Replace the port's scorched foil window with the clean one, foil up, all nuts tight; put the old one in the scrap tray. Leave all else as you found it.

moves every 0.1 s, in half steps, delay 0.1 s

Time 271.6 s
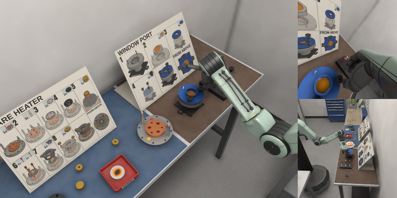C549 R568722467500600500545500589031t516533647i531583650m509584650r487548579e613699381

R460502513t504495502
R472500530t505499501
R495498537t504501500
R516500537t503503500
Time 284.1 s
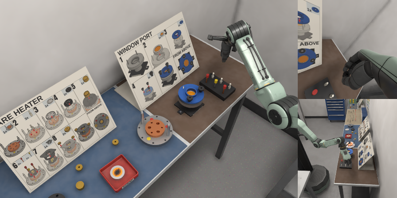C549 R593715505500600501530500595016t519538648i531573650m508575650r487552567e623690402

R413502436
R413500436497496499500
R411498437t501512496
R413500438498496501500t501514496
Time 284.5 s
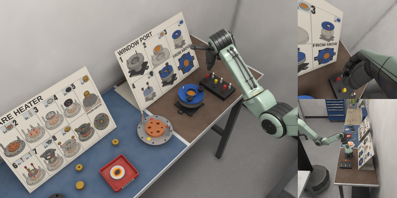C549 R573715491500600501528499596016t519538648i531573650m508575650r487552567e614691395

R413500438
R415500437500496500500
R417502440t501512497
R426508445498498501500t501514496
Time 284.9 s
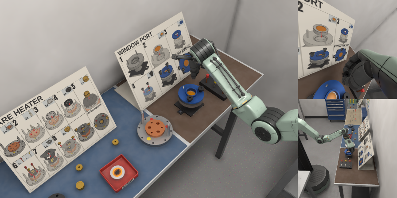C549 R554715477500600501525499597016t519538648i531573649m508575650r487552567e606691389

R452516465498498501500
R478522484
R493516494
Rt501509497i499497499m500495498
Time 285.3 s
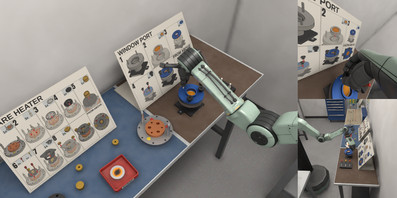C549 R543719469500600500524500597016t519538648i531573649m508575650r487552567e601690385

R499502498500498500500
hold
R500500500i499496499
hold
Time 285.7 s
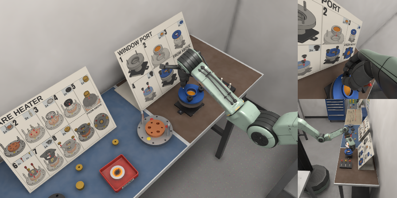C549 R542719469500600500523500597017t520538648i531574650m508575650r487552567e601690385

hold
hold
R500506500
R498514501
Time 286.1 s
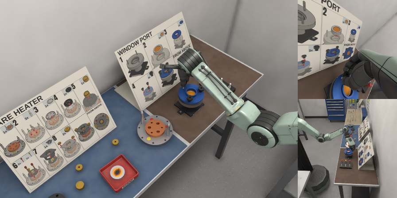C549 R542719469500600500523500597017t520538648i531574650m508575650r487552567e601690385

R500518500
R500516500
R500510500
hold
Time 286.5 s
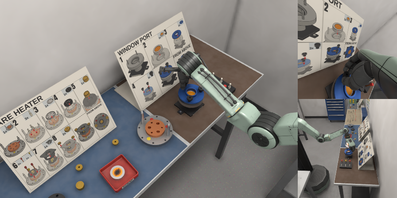C549 R542723469500600500523500597017t519537648i530573649m508574649r487552567e601691385

Rt501512497
Rt501511498m500496499
hold
Rt501513497i499496499m500495499
Rt501515496i499495499m500494498
Ri499495498
R500502500500506500500
R500502500500534500500
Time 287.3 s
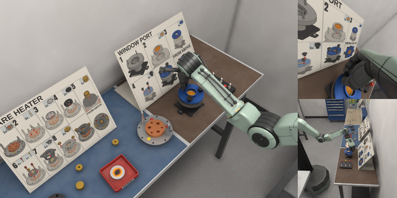C549 R542723469500600500523500597017t519537649i530572650m508574650r487552567e602691384

R499502503500564500500t501513496i500496499
R498502501500572500500t501515496i499495499
R500502500500564500500
R500502500500556500500m499493497
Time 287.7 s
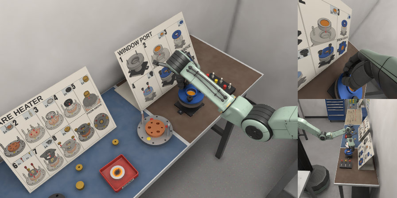C549 R542723469500600500558500581017t519538648i531573649m509575650r487552567e594683388

R500502500500552500500t502514496
R498502501497546499500t502510497i500496499m500495498
R500502500497526499500t500503500i500499500m500499500
Rt500499500i500501500m501500500
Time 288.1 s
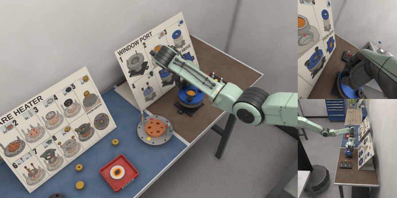C549 R542723469500600500585500552017t519538648i530573650m508575649r487552567e585669395

Rt500499500m500501500
R499502498i500501500
R499502498500500500500t500499500i500501500m500501500
Rt500497500i500503500m500503500
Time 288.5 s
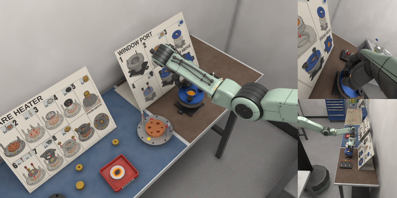C549 R542723469500600500587500549020t519536649i531575650m508577650r487552567e584667396

Rt500493500i500508500m500508500r500498504
R500498500t501493500i500509500r500499506
R501498502i500506500m500504500r500499506
Ri500502500r500499507
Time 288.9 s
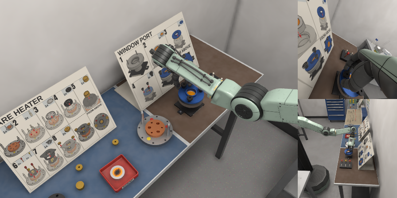C549 R542723469500600500587500549035t519530649i531583650m508584650r487551572e584667396

hold
Rr500498505
hold
hold
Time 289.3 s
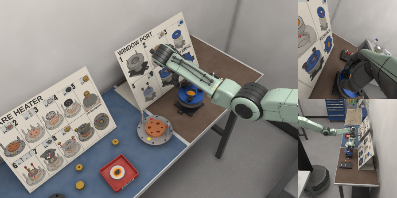C549 R542723469500600500587500549036t519529649i531584650m508584650r487549579e584667396

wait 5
R510496522
R519494544
R529494542
R536498528
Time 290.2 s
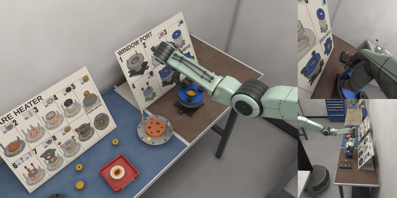C549 R544722473500600500587500549038t520527649i531584650m508584650r487548579e585665399

R542500506t498504499
R540502482t497505499
R528502464t494505499
R509502452t490502500
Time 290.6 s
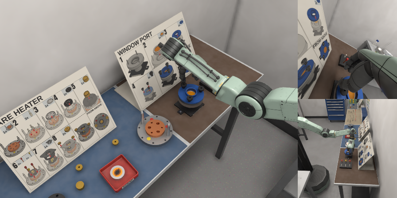C549 R551722476499600501587500549036t527529649i531584650m508584650r487548579e590671398

R482502455t491498500
R463504470t494494501
R456502493t498493501
R461502515t501494501
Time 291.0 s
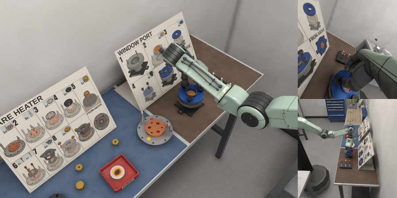C549 R550722468500600500587500549032t515533648i531584650m508584650r487548579e590675394

R478500534t503496501
R501498541t504498501
R520498535t505501500
R535500524t504504500
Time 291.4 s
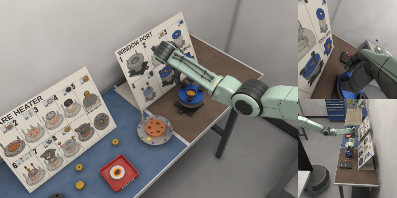C549 R544722474501600500587500549042t516523649i531584650m508584650r487548579e585665399

R542500506t502507499
R542502486t499509499
R529502466t495508499
R512502453t490508499
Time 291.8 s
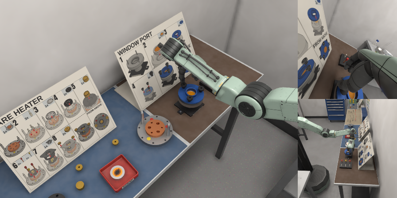C549 R551722476499600501587500549041t529524649i531584650m508584650r487548579e590671398

R487502455t488501499
R464504468t491495500
R454504490t495491501
R457502512t500488502
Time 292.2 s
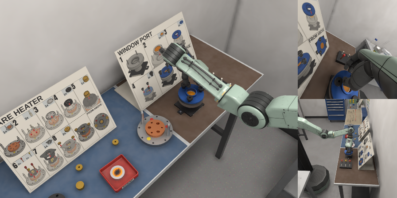C549 R550722469500600500587500549026t515539646i531584650m508584650r487548579e590675394

R474502531t504489502
R496500541t507494501
R521498537t505498501
R535498526t504502500
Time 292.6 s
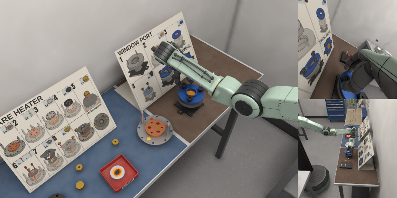C549 R544723474501600500587500549042t516523649i531584650m508584650r487548579e585665398

R541500504t502506500
R541502484t500509499
R527502466t496509499
R512504453t490509499
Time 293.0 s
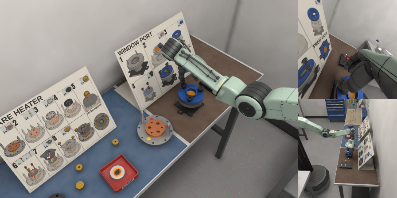C549 R551722476499600501587500549042t530523649i531584650m508584650r487548579e590671398

R490504452
R466502463t488495501
R453502488t491489502
R453504512t496486502
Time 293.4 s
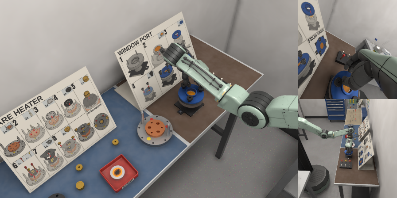C549 R551722469500600501587500549025t518540646i531584650m508584650r487548579e590675394

R472504532t502487502
R496502541t506493501
R521498537t505497501
R535498524t505502500
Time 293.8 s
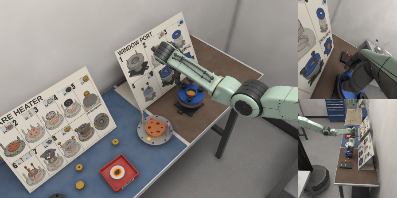C549 R544723474501600500587500549042t514523649i531584650m508584650r487548579e585665399

R541500504t503506500
R541502484t500510499
R529502466t495512499
R513502455t490512498
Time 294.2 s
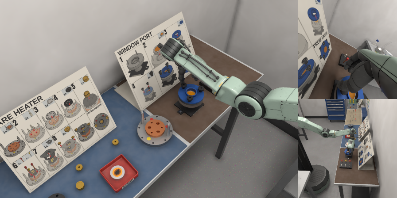C549 R551722476499600501587500549045t529520650i531584650m508584650r487548579e590671398

R494502452t487511499
R477504458t481507499
R460502469t476500501
R452502480t473493502
